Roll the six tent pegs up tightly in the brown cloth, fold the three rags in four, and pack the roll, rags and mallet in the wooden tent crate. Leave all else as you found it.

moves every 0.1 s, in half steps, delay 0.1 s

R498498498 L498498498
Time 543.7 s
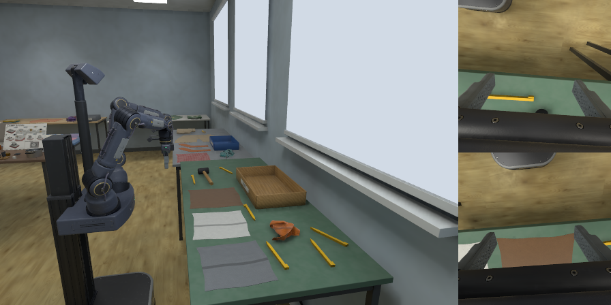C514 R411617635500600500481500598110e387539562 L391620730500600500481500598110e329536689

R501482484500502498500 L499480496500498498500
R505454460501506494500 L499450494503494494500
R507434442502508490500 L500428490504490491500
R505430438502508490500 L500424490504490491500
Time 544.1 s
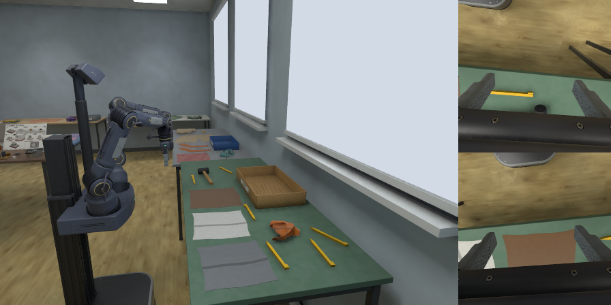C514 R412610630503600500484500599110e384538559 L391614729503600501478499598110e326535687

R507432442499508492500 L499428492504490491500
R510430443500508490500 L501426492504490491500
R508430443500508490500 L499426492501490492500
R507430440500508490500 L499426492501490492500
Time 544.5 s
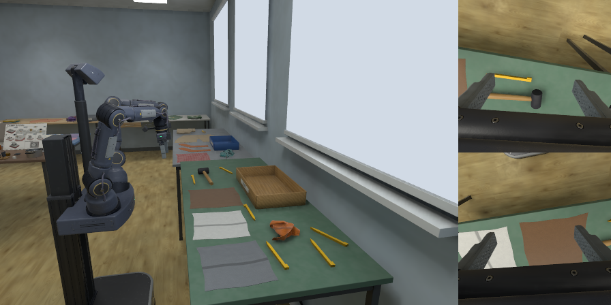C514 R414596618510599501489500599110e375534548 L391598728509599504471499596110e320534683

R509430441499510492500 L499424492504490491500
R509430441499510492500 L499426492504490491500
R507432442500508490500 L499428492504490491500
R507430440500508490500 L499426492504490491500
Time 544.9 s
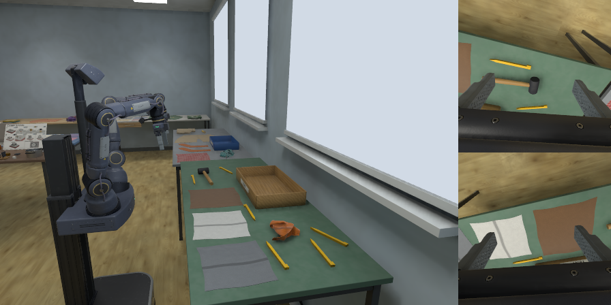C514 R416581605516599500496501600110e366533540 L391583727515599507464499593110e317534681

R509430441500508490500 L499424492504490491500
R508432443500508490500 L499426492503490492500
R508430443502508490500 L501426492503490492500
R507430442502508490500 L499428494504490491500
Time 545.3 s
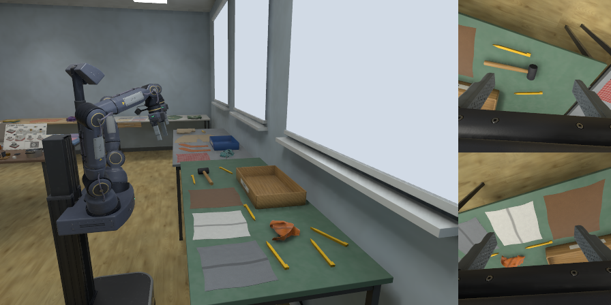C514 R418566593524597499502500600110e360533534 L392567725521597511456499590110e315534681

R504450456499508494500 L499448494501492492500
R502478480 L498476498
R501496496
hold
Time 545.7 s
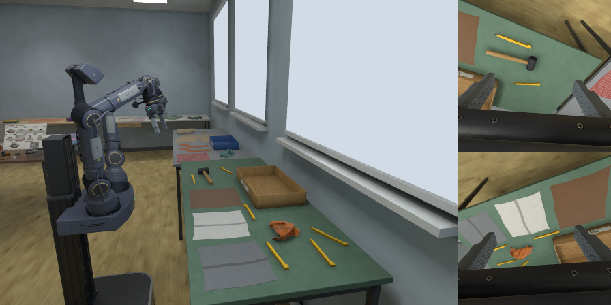C514 R419558586527596498506500600110e357533532 L392558725525596513452500588110e316534681

hold
L496498497
hold
R496498499 L495496495
hold
R496498497
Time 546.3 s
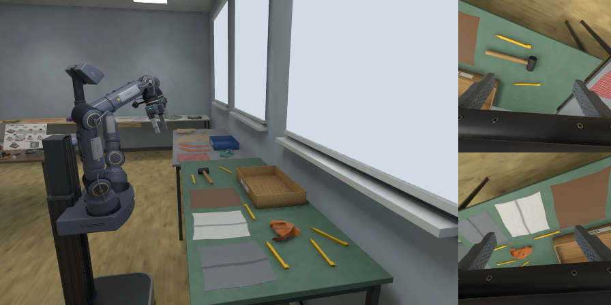C514 R419558586527596498506500600110e357533532 L392558724524596513453500588110e315534681

hold
hold
hold
R498490498e498490498 L498488500e500490500
R498474498e498474498 L498472500e500474500
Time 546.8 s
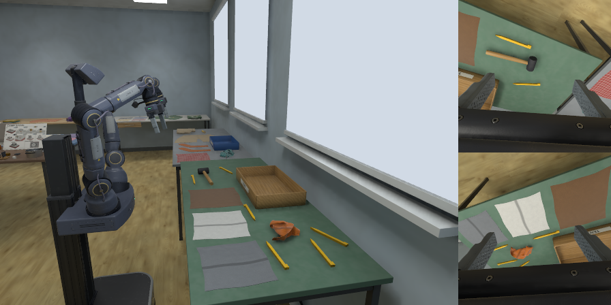C514 R419558586527596498506500600110e357533532 L391558724524596513453500588110e315534681

R498456500e500460500 L498456498e502460500
R498448500e502456502 L498448498e504456501
R498450500e502458500 L498448500e504458501
R498454498e502458500 L498454500e502458500
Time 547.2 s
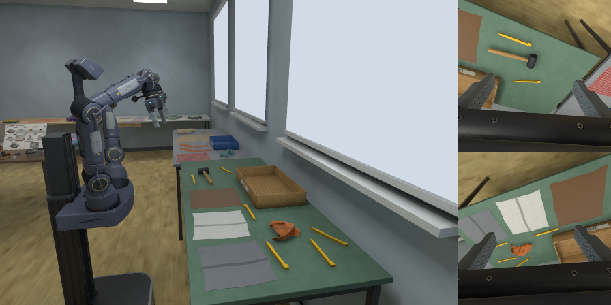C514 R419550586527596498506500600110e357526532 L391549724524596513453500588110e316527681

R498460498e498460498 L498462498e498458500
R496472497e495462495 L498474498e494462497
hold
hold
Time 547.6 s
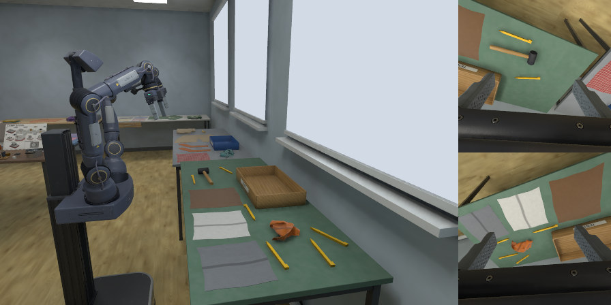C514 R419541586527596498506500600110e357518532 L392541724524596513453500588110e316518681

hold
L498496498
hold
B501499501
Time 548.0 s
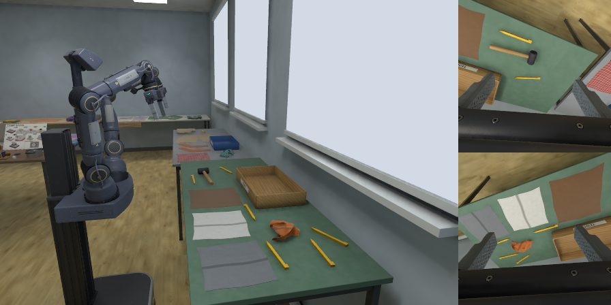C514 R419541586527596498506500600110e357517532 L392541724524596513453500588110e315517681

B503494505
B507486512
B511477519
B516468526
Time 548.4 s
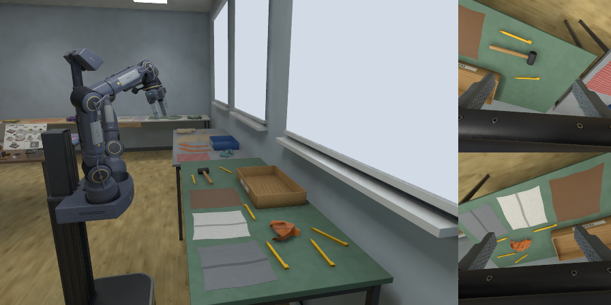C514 R421541586528596499504500600110e360517530 L391541723524596513450501587110e316517679

B520461532
B523455537
B526450541
R500500500 B529446546
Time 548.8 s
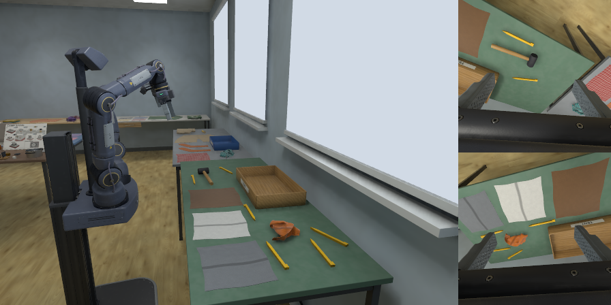C514 R435541580527596501494500600110e378517520 L391541713523596516442500582110e320517664

B532441550
B533439552
B533438551
B533437553
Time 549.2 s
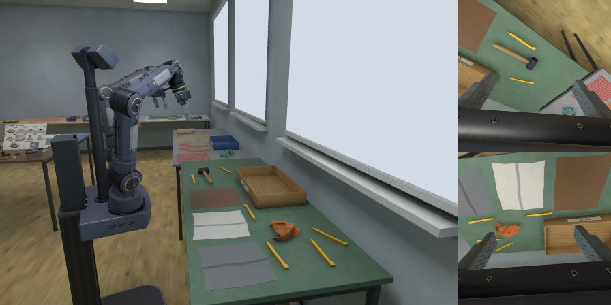C514 R456541575527596505479500598110e407517508 L393541701520596519431500572110e330517642

B532440551
B531443549
B530444547
B527448543
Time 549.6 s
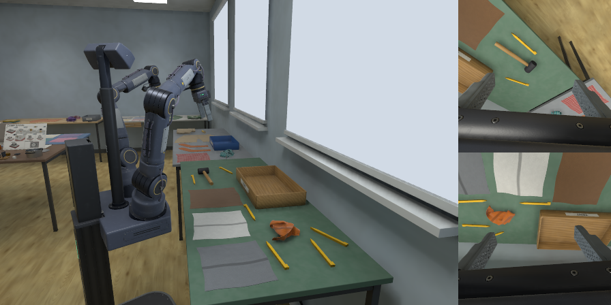C514 R478541574526596509465500594110e440517500 L396541689517596522421500561110e343517621

B524454538
B520461533
B516468527
B512475520
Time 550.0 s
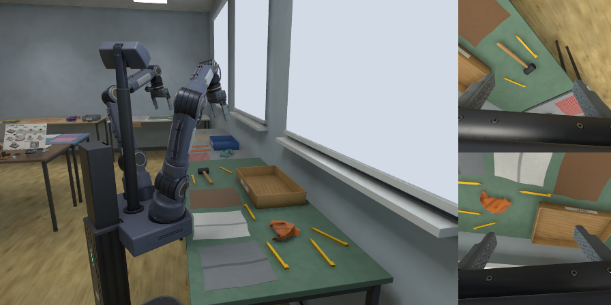C514 R494542575524596512455500589110e465517497 L401541680514596524415500552110e355517606

B508484513
B504492507
hold
L494500501500500500500
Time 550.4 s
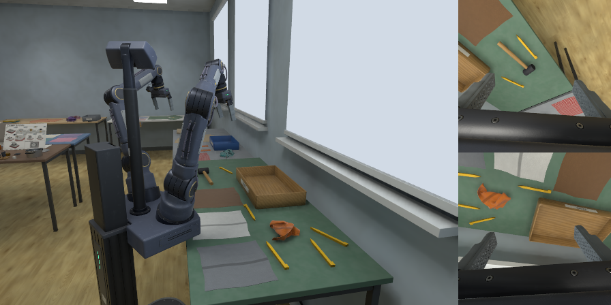C514 R499542575524596513452500588110e475517497 L402541677514596524413500549110e360517600

hold
hold
hold
hold
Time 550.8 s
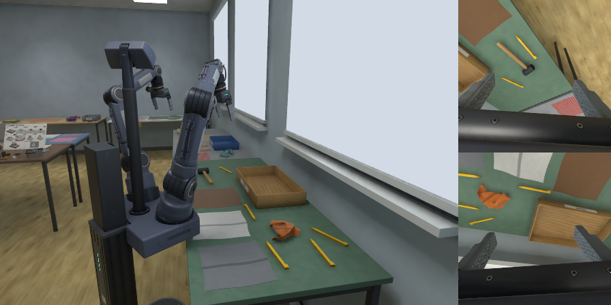C514 R498541575524596513452500588110e475517497 L402541678514596524413500549110e360517601

hold
R527526487496488499495
R558552474492476499491
R573564467488470500500
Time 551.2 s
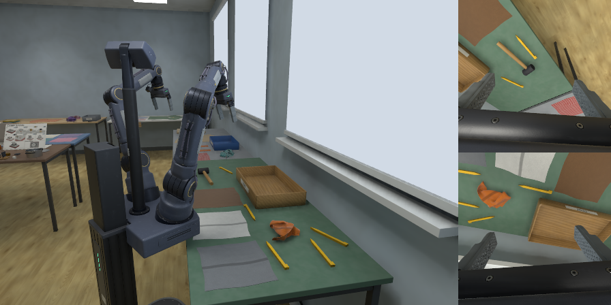C514 R502545574524596512447502585110e475517496 L401541678514596524413500549110e360517601

R571562470488470500488
R571564470490470498500
R571562470490470498495
R571562468488470498500
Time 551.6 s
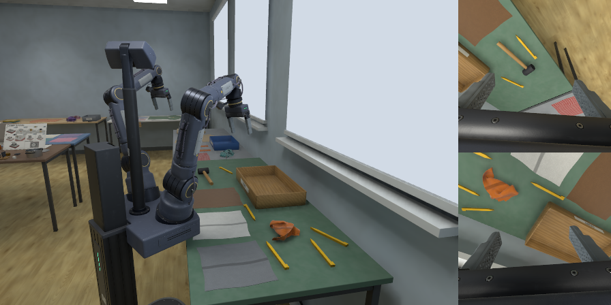C514 R518559568522597510430509570091e474518492 L402541678514596524413500549110e360517601

R571562470488470498496
R571562470490470498500
R568560472490470498495
R568562472490472498500
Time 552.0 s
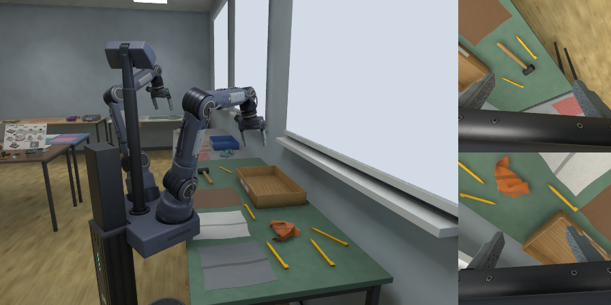C514 R533572562520598506416514552082e475518494 L402541678514596524413500549110e360517601

R571564470488470498495
R571560470488470500500
R571560470488470498496
R569560470490472498500
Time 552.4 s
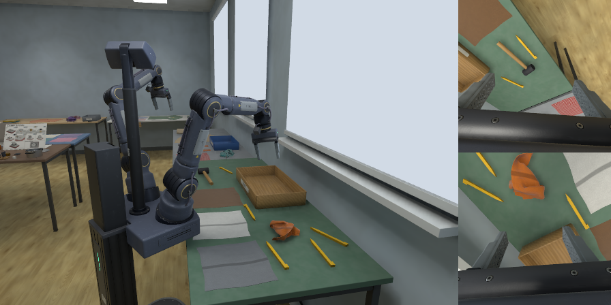C514 R548586556519598502407518531073e481518499 L402541678514596524413500549110e360517601

R571564470490470498495
R571562470490470498500
R571562470488470498495
R569560470488470498500
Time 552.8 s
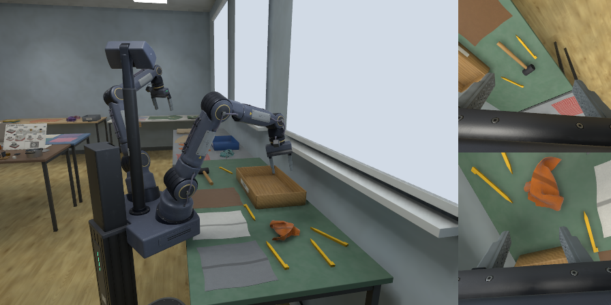C514 R564600550520598499402520508063e490522505 L402541678514596524413500549110e360517601

R570560472490470498496
R572562471490470498500
R570560472490472498495
R570562472488470498500
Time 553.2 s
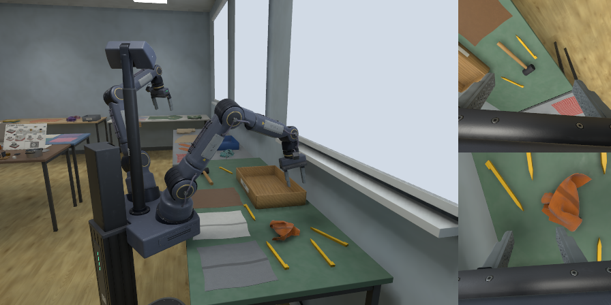C514 R579613544521598496403520485054e501528509 L402541678514596524413500549110e360517601

R568560472490470498495
R570562472490470498500
R570560472491472496496
R570562472489470496500
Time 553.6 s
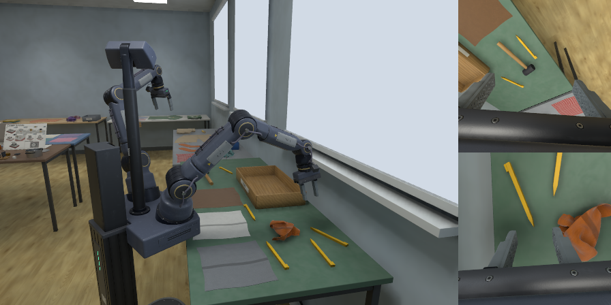C514 R594627538523597493409519463045e513538512 L402541677514596524413500549110e360517600

R571560470488470498495
R572562473490470498500
R568558474490472498500
R540534483494482499500
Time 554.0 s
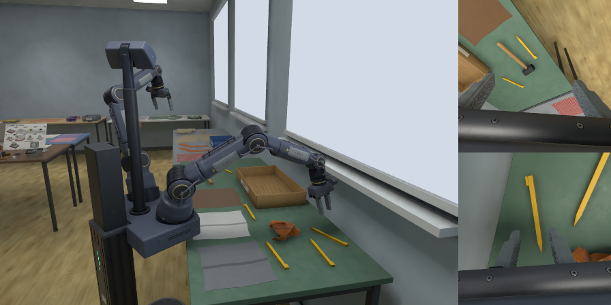C514 R610641532525596491420516443040e525553514 L402541678514596524413500549110e360517600

hold
R498496500
hold
R498502500498500498497
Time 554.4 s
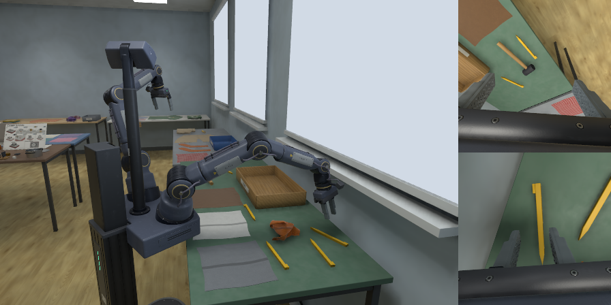C514 R613643531526596490423515438040e528559514 L402541677514596524413500549110e360517600

R500524502498502500500
R499548506
R499562508
R497560506498500502492
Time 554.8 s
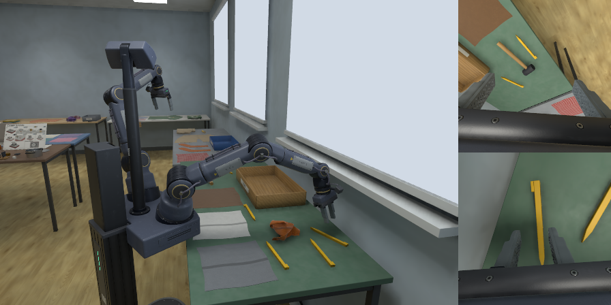C514 R613651532526596489422514439037e530562515 L402541678514596524413500549110e360517600

R497560506
R499558506498502502500
R500534502
hold
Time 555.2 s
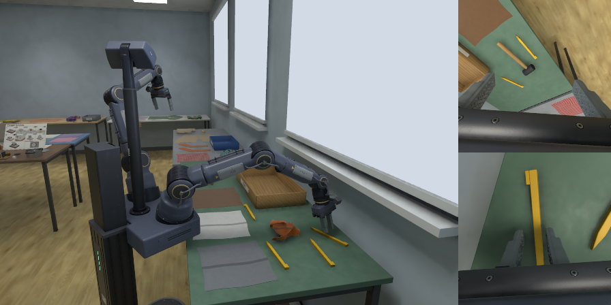C514 R614663533524596487422512439030e533570518 L402541677514596524413500549110e360517600

hold
hold
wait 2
R498498502
hold
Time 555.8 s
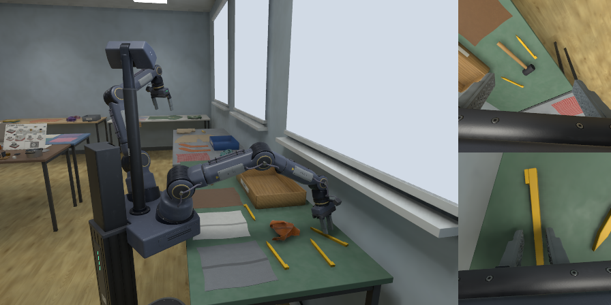C514 R614664533525596487422512439030e533571518 L402541677514596524413500549110e360517600

hold
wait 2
R498502500
R498504500
R498504500
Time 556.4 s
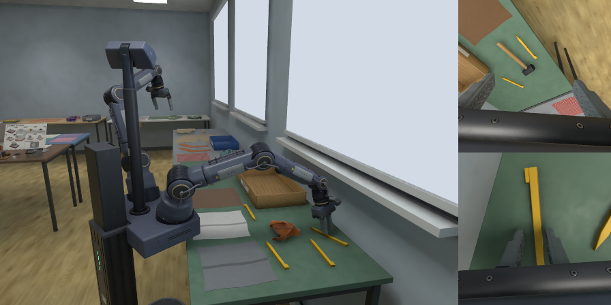C514 R613664534525596487422512439030e533571519 L402541677514596524413500549110e360517600

R498504498
R498504498
R498504498
R498504500
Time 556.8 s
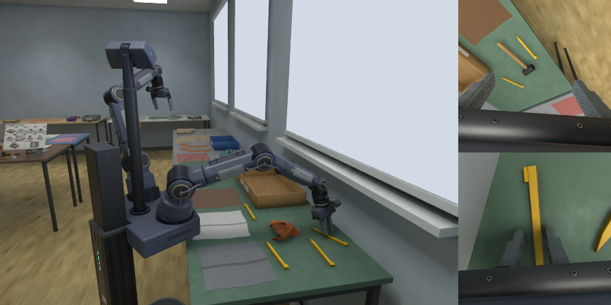C514 R613666533525596487422512439030e533572519 L402541677514596524413500549110e360517600

R498506500
R498504500
R498504500
R498504500
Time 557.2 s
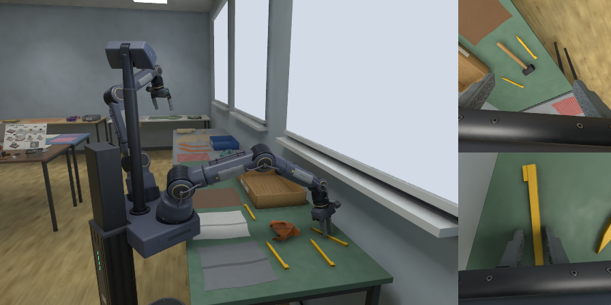C514 R613667533525596487422512439030e533573519 L402541677514596524413500549110e360517600

R498506498
R498504498
R498504500
R498504500
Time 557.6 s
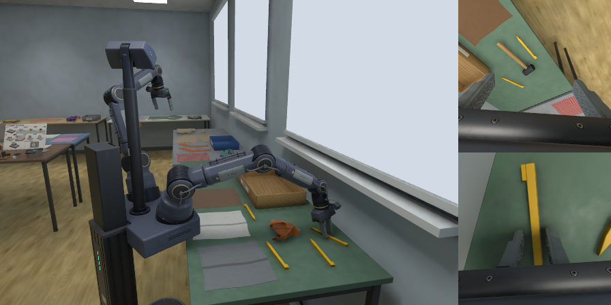C514 R613668533525596487422512439030e534574519 L402541677514596524413500549110e360517600

R498506500
R498504498
R498504500
R498498500
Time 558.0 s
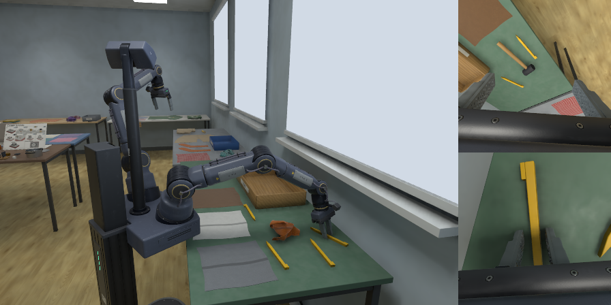C514 R613670533525596487422512439030e534575519 L402541677514596524413500549110e360517600

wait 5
R498498500500500500470
hold
R498496500
hold
hold
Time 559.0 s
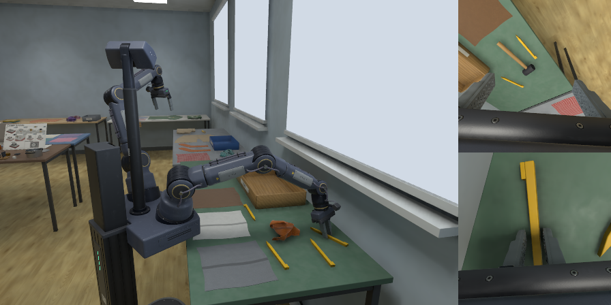C514 R613669533524596487422512439016e534575519 L402541677514596524413500549110e360517600

hold
hold
hold
R486458499
R473418501
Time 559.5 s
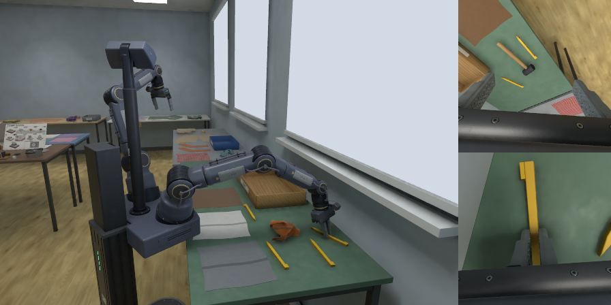C514 R613669533524596487422512439011e534575519 L402541677513596524413500549110e360517600

R460406509
R448424519500502502500
R433450532499508504500
R420468546499510506500
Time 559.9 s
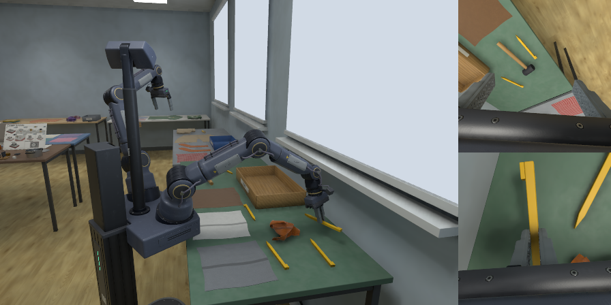C514 R604651536524596487421512440011e528558518 L402541677513596524413500549110e360517600

R411476553497510506500
R413478553497512506500
R413478553497512506500
R411476553497510506500
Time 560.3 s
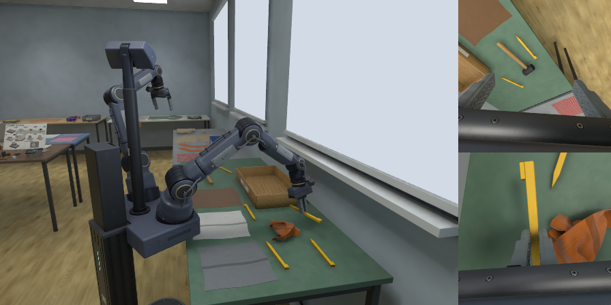C514 R586647548519597483416508447011e520547523 L402541678513596524413500549110e360517600

R409476552497510506500
R411476553497512506500
R413478555499512506500
R413478553499510506500
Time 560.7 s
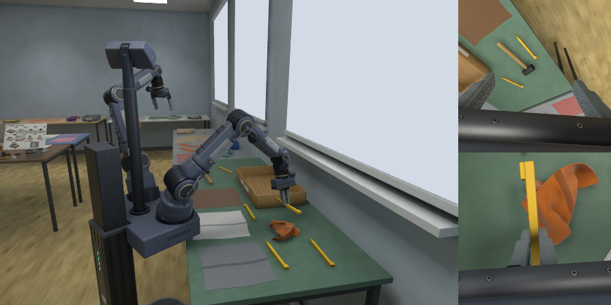C514 R567642559515597480411504454011e512539528 L402541678513596524413500549110e360517600

R413480553497510504500
R415486554497510504500
R414496559500508502500
R417502562500506502500
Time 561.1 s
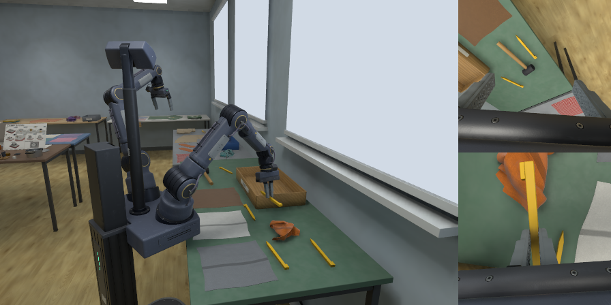C514 R549638571511597478408501460011e506535533 L402541678514596524413500549110e360517600

R417506562500506500500
R418506560500506500500
R415506562502506500500
R419506562502506500500
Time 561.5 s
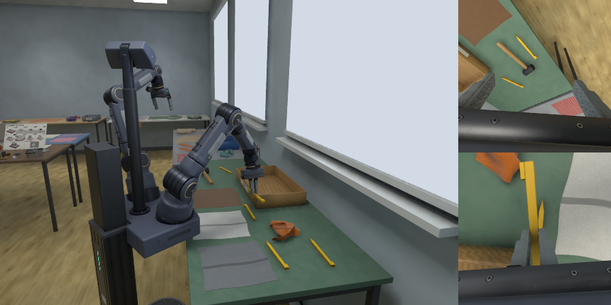C514 R531640585510597477407501464011e501534541 L402541678514596524413500549110e360517600

R420506561500506502500
R417506562500506502500
R420506561500506500500
R415506562502506500500
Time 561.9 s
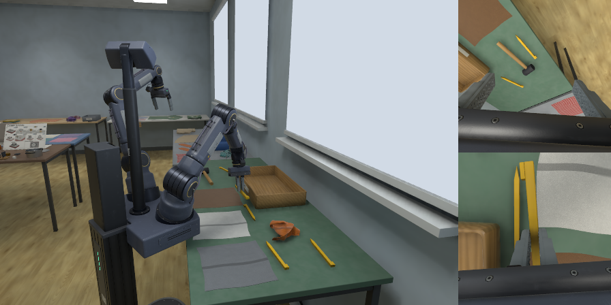C514 R514641598508597477405500469011e495535551 L402541678514596524413500549110e360517600

R417504562502506500500
R420506561500506500500
R420506561500506500500
R417506562500506500500
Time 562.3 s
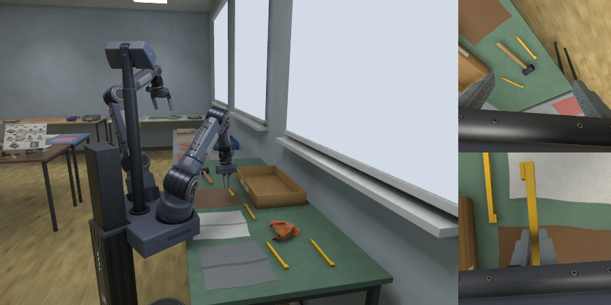C514 R497643612507597476404501473011e488539562 L402541678514596524413500549110e360517600

R420506561502506500500
R420506561
R420506559500504500500
R418506560500506500500
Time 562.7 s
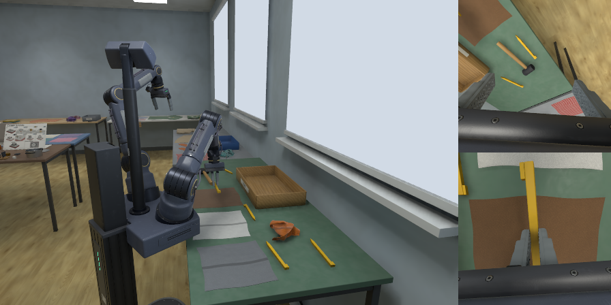C514 R479644626506597476403501477011e479544572 L401541678514596524413500549110e360517600

R417506562502506500500
R424504557502506500500
R453502534
R482500511
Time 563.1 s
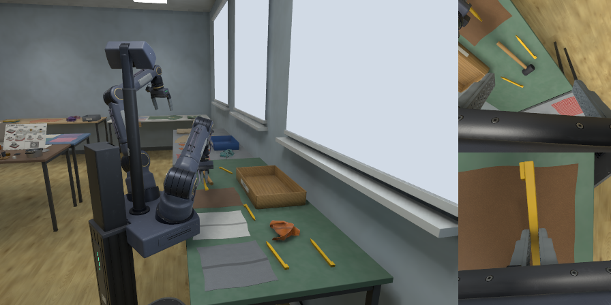C514 R463646639506597476402501481011e469553582 L401541678514596524413500549110e360517600

hold
hold
R501498496
hold
R503508496
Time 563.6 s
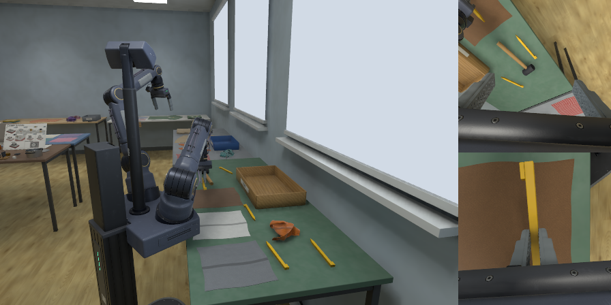C514 R462646639505597476402501481011e467554583 L402541678514596524413500549110e360517600

R504528499
R508544499
R508548499500502500500
R508546499
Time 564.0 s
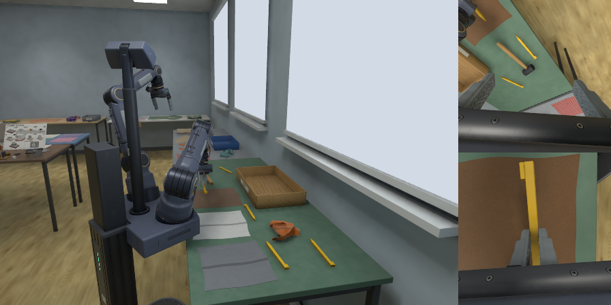C514 R463653640505597476402501481011e468557585 L401541678514596524413500549110e360517600

R506546499
R506546499500500502500
R507546497
R506536499
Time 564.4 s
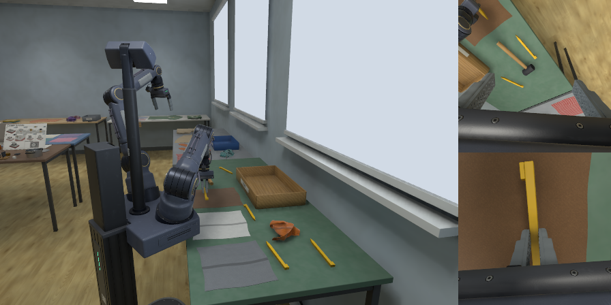C514 R465663640504597475402500482011e469563588 L401541678514596524413500549110e360517600

R502516498
hold
hold
hold
hold
